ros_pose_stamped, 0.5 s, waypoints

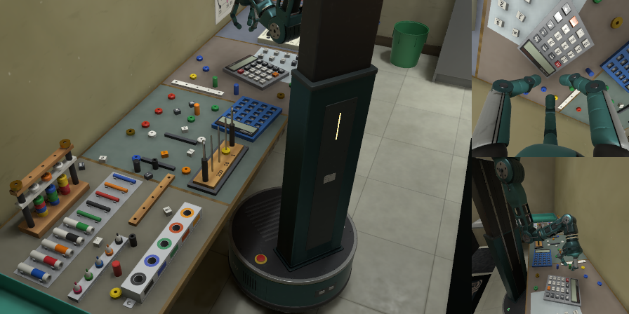R 430 2 208, 4 2 -100, -64 77 -1, 36, tips 0 -27 152, 23 13 152, -23 13 152. Base. Camera -1133 833 1008, 69 -35 -63, -45 -89 0
pose: {position: {x: 0.4303, y: 0.0021, z: 0.2076}, orientation: {x: -0.342, y: 0.940, z: 0.002, w: 0.020}}
gripper: {position: 0.0365}
thumb: {thumb_x: 0.0000, thumb_y: -0.0266, thumb_z: 0.1522}
index: {index_x: 0.0228, index_y: 0.0131, index_z: 0.1522}
middle: {middle_x: -0.0231, middle_y: 0.0134, middle_z: 0.1524}
base: {forward: 0.0000, left: 0.0000, turn_left: 0.000}

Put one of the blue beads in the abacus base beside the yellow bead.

pose: {position: {x: 0.4290, y: 0.0013, z: 0.2083}, orientation: {x: -0.342, y: 0.940, z: 0.002, w: 0.021}}
gripper: {position: 0.0366}
thumb: {thumb_x: 0.0000, thumb_y: -0.0258, thumb_z: 0.1521}
index: {index_x: 0.0227, index_y: 0.0128, index_z: 0.1522}
middle: {middle_x: -0.0227, middle_y: 0.0128, middle_z: 0.1523}
base: {forward: 0.0476, left: 0.0034, turn_left: 0.144}
